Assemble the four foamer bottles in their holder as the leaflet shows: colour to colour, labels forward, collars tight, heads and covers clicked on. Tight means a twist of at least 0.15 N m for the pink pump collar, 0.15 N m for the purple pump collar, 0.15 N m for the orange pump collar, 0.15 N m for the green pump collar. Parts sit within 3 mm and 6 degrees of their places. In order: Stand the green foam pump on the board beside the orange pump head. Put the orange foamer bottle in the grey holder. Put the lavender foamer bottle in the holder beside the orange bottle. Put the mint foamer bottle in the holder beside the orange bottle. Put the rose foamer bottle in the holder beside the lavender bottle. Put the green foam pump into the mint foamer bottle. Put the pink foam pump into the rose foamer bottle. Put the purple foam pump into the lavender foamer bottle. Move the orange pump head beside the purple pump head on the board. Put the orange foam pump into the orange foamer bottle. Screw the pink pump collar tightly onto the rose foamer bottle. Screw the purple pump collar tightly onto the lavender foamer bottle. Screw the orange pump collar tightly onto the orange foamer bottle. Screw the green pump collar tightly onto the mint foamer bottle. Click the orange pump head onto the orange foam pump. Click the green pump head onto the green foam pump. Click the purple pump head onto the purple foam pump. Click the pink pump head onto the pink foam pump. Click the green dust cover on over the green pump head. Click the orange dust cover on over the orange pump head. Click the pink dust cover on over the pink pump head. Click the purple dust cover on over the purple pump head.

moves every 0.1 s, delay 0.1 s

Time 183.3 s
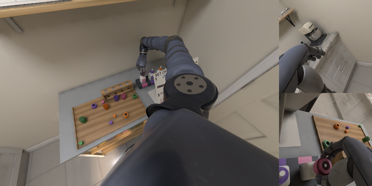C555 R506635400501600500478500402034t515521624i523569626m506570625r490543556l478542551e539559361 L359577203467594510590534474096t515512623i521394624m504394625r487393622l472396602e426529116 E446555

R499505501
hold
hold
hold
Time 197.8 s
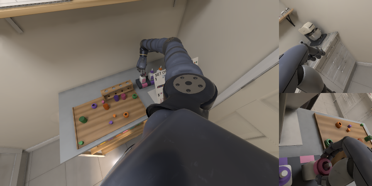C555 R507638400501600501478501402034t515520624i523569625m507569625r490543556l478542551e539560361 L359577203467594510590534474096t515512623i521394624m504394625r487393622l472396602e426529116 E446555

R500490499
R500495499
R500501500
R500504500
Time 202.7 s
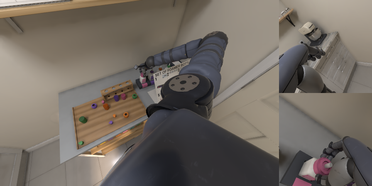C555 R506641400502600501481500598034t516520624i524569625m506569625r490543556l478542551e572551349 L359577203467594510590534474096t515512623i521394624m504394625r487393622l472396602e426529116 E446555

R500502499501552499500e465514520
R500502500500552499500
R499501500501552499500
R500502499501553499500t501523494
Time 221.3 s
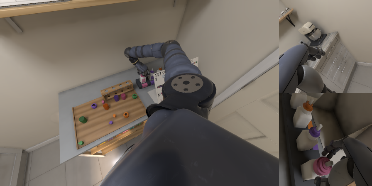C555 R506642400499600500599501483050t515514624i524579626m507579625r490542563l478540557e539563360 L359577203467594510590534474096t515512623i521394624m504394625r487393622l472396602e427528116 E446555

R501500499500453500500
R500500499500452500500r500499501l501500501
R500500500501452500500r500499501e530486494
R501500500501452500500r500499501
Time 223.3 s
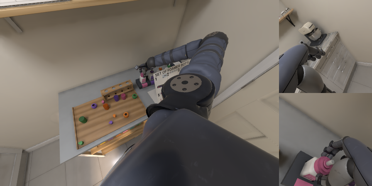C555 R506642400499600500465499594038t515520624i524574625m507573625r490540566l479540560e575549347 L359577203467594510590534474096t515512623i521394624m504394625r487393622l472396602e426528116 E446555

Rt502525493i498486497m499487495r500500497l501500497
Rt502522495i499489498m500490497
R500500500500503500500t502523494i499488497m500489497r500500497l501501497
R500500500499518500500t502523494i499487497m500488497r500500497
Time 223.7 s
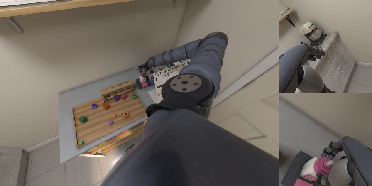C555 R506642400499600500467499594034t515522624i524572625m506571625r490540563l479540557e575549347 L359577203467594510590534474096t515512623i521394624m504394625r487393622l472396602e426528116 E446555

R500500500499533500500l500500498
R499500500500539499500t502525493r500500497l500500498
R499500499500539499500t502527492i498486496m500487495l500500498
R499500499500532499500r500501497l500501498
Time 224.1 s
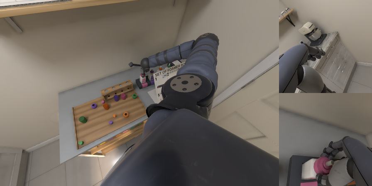C555 R506642400499600500513500599034t515522624i524571625m506571625r490540560l479540554e570552350 L359577203467594510590534474096t515512623i521394624m504394625r487393622l472396602e426528116 E446555

R500500500500524499500i498486497l500501498
R500500500500519500500t503526493i498488497m499488496r500501498l500501498e484502508
R500500500500518500500t503525493r500501498
R500500500499519500500t503524493m499489496
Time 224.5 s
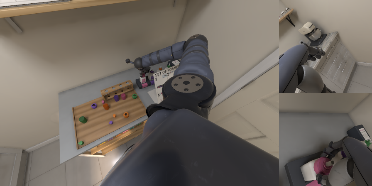C555 R506642400499600501551500586034t515522624i524571625m506571625r490541557l478541552e560555355 L359577203467594510590534474096t515512623i521394624m504394625r487393622l472396602e426529116 E446555

R500501499499519499500t503523494i499489498m500490497r500502499
R500500500500518499500t503522494
R500500500500518500500
R500500500500518500500t503521495
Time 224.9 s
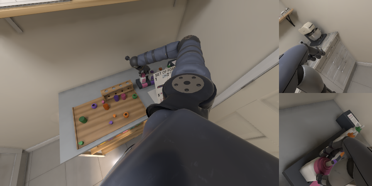C555 R506642400499600500573500568034t514522624i524571625m506571625r490543556l478541551e555557357 L359577203467594510590534474096t515512623i521394624m504394625r487393622l472396602e426529116 E446555

R500500499500519500500t504520495i498490498
R500500499499519500500m499490497
R500500500499518500500t506519496i498491498
R500500499500513500500t507518496m499490497
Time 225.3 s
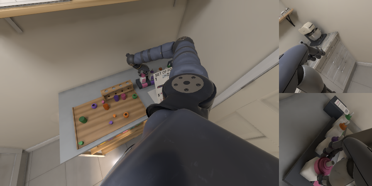C555 R506642400499600500589501546034t511522624i524571625m506572626r490543556l478541551e549559358 L359577203467594510590534474096t515512623i521394624m504394625r487393622l472396602e426529116 E446555

R500499499500496500500t509518496
hold
hold
R500500500500500500500
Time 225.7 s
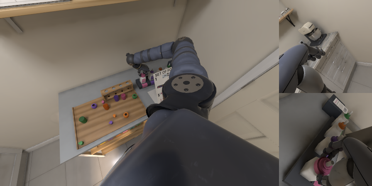C555 R505642400499600500587501549034t513522624i524571625m506571626r490543556l478541551e550559358 L359577203467594510590534474096t515512623i521394624m504394625r487393622l472396602e426529116 E446555

R500500500
Rt508520495
R500500499500503500500
R500500499500510500500
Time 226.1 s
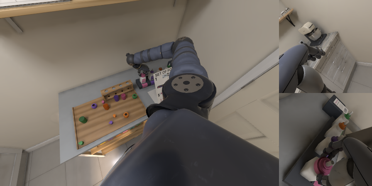C555 R506642400499600500587501550034t514522624i524571625m506571625r490543556l478541551e550559358 L359577203467594510590534474096t515512623i521394624m504394625r487393622l472396602e426529116 E446555

R500499500500514500500t508521495i498490498m499490497
R500499500500509500500
R500500499500504500500
hold
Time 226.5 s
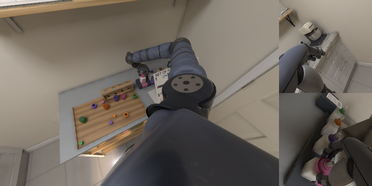C555 R506642400499600500593500537034t515522624i524570625m506572626r490543556l478541551e548560358 L359577203467594510590534474096t515512623i521394624m504394625r487393622l472396602e427529116 E446555

hold
R501500499500507500500
R501500499499514500500t508519495
R500500499499517500500
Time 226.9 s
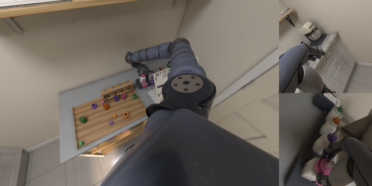C555 R506642400499600500596501528034t514522624i524569625m506572626r490543556l478541551e546561359 L359577203467594510590534474096t515512623i521394624m504394625r487393622l472396602e426528116 E446555

R500500498500516500500
R500500497500511500500i498493498
hold
hold
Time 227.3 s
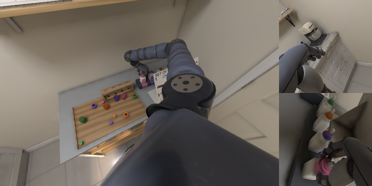C555 R505642400499600500599501514034t515522624i524570625m506572626r490543556l478541551e543562359 L359577203467594510590534474096t515512623i521394624m504394625r487393622l472396602e426529116 E446555

hold
R501499499500508500500t508520495i498491498m500488496
R501499499500514500500
R501500499499517500500
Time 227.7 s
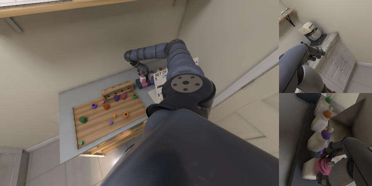C555 R506642400499600500600501505034t513522624i525570625m506572626r490543556l478541551e542563359 L359577203467594510590534474096t515512623i521394624m504394625r487393622l472396602e426529116 E446555

R500499499499517500500
R501499498500511500500t512520495
hold
hold
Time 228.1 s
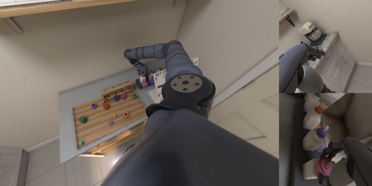C555 R506642400499600500600501490034t512522624i525570625m506572626r490543556l478541551e540564359 L359577203467594510590534474096t515512623i521394624m504394625r487393622l472396602e426529116 E446555

Rt514519495
hold
R500500501i497489497m500491497
R500500501500505500500
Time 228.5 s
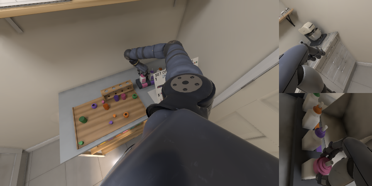C555 R506642400499600500599501490034t515522624i524571626m506571625r490543556l478541551e540564360 L359577203467594510590534474096t515512623i521394624m504394625r487393622l472396602e426529116 E446555

R500500501500512500500e493499501
R500500501500516500500t511522494m499490497
R500499501500517500500
R499500499499513500500t507524493i498489497m499489496
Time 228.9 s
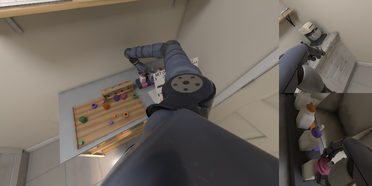C555 R506642400499600500596501471034t519522624i523570625m506571625r490543556l478541551e537564360 L359577203467594510590534474096t515512623i521394624m504394625r487393622l472396602e426528116 E446555

R499500498500507500500t505524493m500488496
R499499498
hold
hold
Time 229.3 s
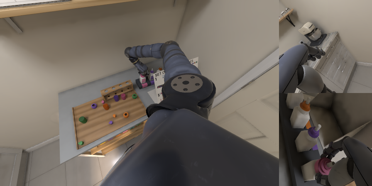C555 R506642400499600500594501466034t517522624i524569625m507572625r490543556l478541551e536564360 L359577203467594510590534474096t515512623i521394624m504394625r487393622l472396602e426528116 E446555

R500499499500500500500
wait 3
Rt504515497i499494499m499492498
Rt501503500i500499500m500498500
Rt500499500i500501500m500501500
Rt500498500i500503500m500502500
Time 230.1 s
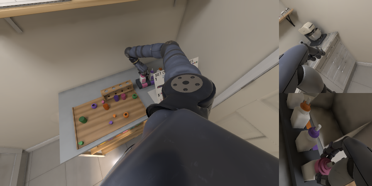C555 R506642400500600500594501466036t516521624i524570625m507572626r490543556l478541551e536564360 L359577203467594510590534474096t515512623i521394624m504394625r487393622l472396602e426529116 E446555

R499500500t501497500i500504500m500504500
Rt500494500i500506500m500506500r500499501l500499501
Ri500506500r500499502l500499504
Rt499497500r500498506l500499503
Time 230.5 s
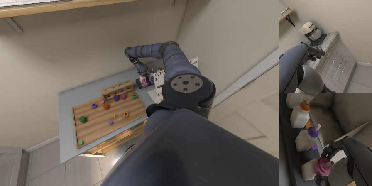C555 R506642400499600500594501466043t517517624i524575625m507577626r490543556l478541551e536564360 L359577203467594510590534474096t515512623i521394624m504394625r487393622l472396602e426529116 E446555

Rt499499500r500499504l501499506
Rr500497504l501499504
R501500500500493500500t499500500i500501500r500498503l501499504
R500500499499476500500r500499503
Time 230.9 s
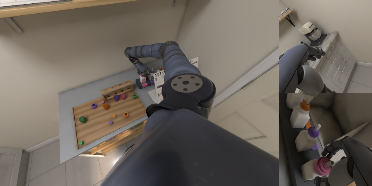C555 R506642400499600500594501467050t516514624i524579625m507580626r490540562l479539558e537564360 L359577203467594510590534474096t515512623i521394624m504394625r487393622l472396602e426529116 E446555

R500500499499462500500
R500499499500457500500r500500502
R500499499501456500500r500501502
R500500499500456500500
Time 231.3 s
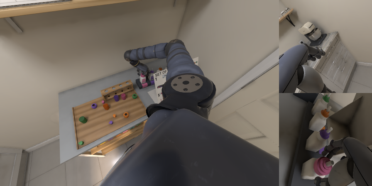C555 R506642400500600500597500523050t515514624i524579625m507580626r490539565l479539559e546561359 L359577203467594510590534474096t515512623i521394624m504394625r487393622l472396602e426529116 E446555

R500500499500456500500
R500500499500456500500
R500500499500456500500
R500500499500456501500
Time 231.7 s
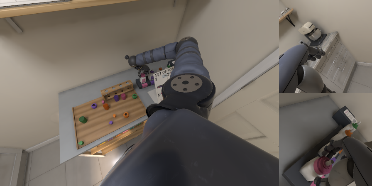C555 R505642399501600499561500579050t515514624i524579625m507580626r490540566l479539559e559557355 L359577203467594510590534474096t515512623i521394624m504394625r487393622l472396602e426529116 E446555

R500500499500463501500
R501500499500481501500
R500500500
R499500501500500500500
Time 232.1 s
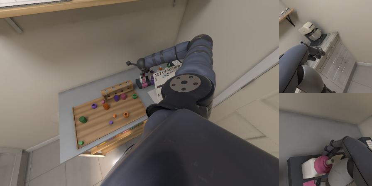C555 R505642399500600500523500597050t515514624i524579625m507580626r490540566l479539559e566554352 L359577203467594510590534474096t515512623i521394624m504394625r487393622l472396602e426529116 E446555

hold
hold
Rt500507500i500493500m500492499
Rt500502500i500498500m500497499
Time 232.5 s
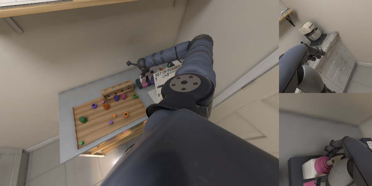C555 R505642399501600500523500597050t515514624i524579625m507580626r490540566l479539559e566554352 L359577203467594510590534474096t515512623i521394624m504394625r487393622l472396602e427529116 E446555

Rt500512498i499495499m499494498r500500499l500500499
Rt501523495i499490498m499490497r500500497l500500497
Rt503532491i498484497m499484496l501500497
Rm500484495r500500497
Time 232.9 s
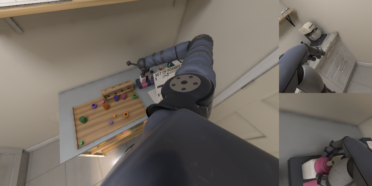C555 R505642399500600500523500597034t515524624i524573625m506574624r491540564l479539557e566554352 L359577203467594510590534474096t515512623i521394624m504394625r487393622l472396602e426529116 E446555

R500500500500502500500t502528491i499485497m500483495r500500497l501501498
R500500500500509500500t502529490l500500498
R500500500500514500500m499483495r499500497l500500498
R500500500500516500500r499500497l500500498
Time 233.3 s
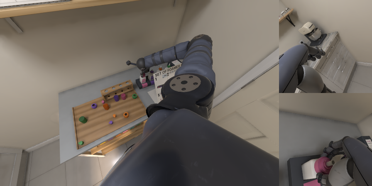C555 R505642399500600500532500595033t513524624i524571625m507574625r491540561l479539555e564555353 L359577203467594510590534474096t515512623i521394624m504394625r487393622l472396602e426529116 E446555

R501500499500514500500t506527491i498488497l500501498e490501505
R501500499500508500500t508525493i497489498m499483495r500501498l500501498
Rt510522494i497490498m500484495r500501498
Rt510521494i497491498m500485495l500501499
